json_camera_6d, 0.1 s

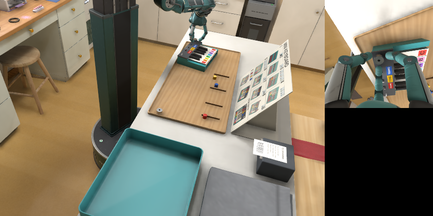R 193 -409 1593, -6 75 65, 39 62 -68, 38, tips 0 -27 152, 24 14 153, -24 14 152. Base. Camera 1575, 7 -75 -65
{"arm": {"position": [0.193, -0.409, 1.593], "rotation": [0.918, -0.216, 0.333, 0.393, 0.620, -0.680], "gripper": 0.038, "thumb": [0.000, -0.027, 0.152], "index": [0.024, 0.014, 0.153], "middle": [-0.024, 0.014, 0.152]}, "base": [0.000, 0.000, 0.000]}

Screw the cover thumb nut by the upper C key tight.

{"arm": {"position": [0.193, -0.409, 1.594], "rotation": [0.632, -0.473, 0.613, 0.772, 0.451, -0.448], "gripper": 0.038, "thumb": [0.000, -0.028, 0.152], "index": [0.024, 0.014, 0.153], "middle": [-0.024, 0.014, 0.152]}, "base": [0.000, 0.000, 0.000]}
